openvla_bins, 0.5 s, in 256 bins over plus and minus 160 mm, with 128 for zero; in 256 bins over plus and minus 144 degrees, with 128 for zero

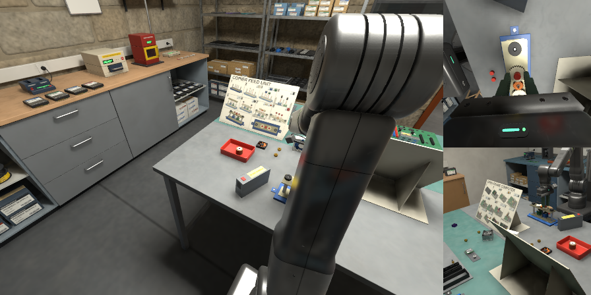R 298 117 685, 0 80 61, 53 -51 68, 28. Base. Camera 625, 0 -80 -61

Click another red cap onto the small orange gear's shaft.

117 143 81 128 128 128 65 128 128 128
